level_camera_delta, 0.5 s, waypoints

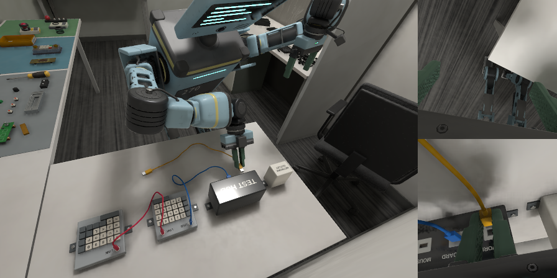R 159 574 423, 20 82 -54, 94 0 35, 13. L 356 317 677, 0 100 0, -81 0 -58, 110. Base. Camera 628, 6 73 69, 100 -8 0

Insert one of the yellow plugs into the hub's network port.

R501501495500500500488 L500500500
